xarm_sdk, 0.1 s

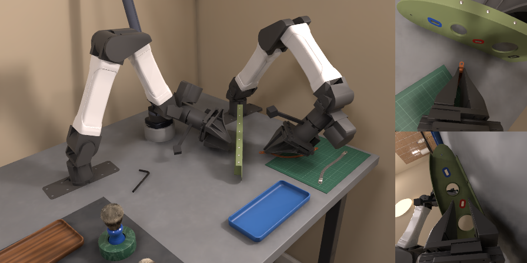R 243 68 38, 87 40 -28, -33 5 -94, 30. L 331 146 30, -48 -35 -80, -75 64 17, 9. Camera 911 -574 578, -69 55 -47, 64 77 -3
right.set_servo_cartesian([243.0, 68.2, 38.2, -106.4, 10.3, -68.3])
right.set_gripper_position(340)
left.set_servo_cartesian([331.2, 146.2, 30.0, 168.1, -34.9, -123.3])
left.set_gripper_position(98)

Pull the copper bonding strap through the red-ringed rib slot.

right.set_servo_cartesian([243.7, 78.4, 37.5, -105.6, 10.3, -67.7])
right.set_gripper_position(342)
left.set_servo_cartesian([313.1, 146.3, 37.2, 161.3, -35.1, -116.7])
left.set_gripper_position(67)
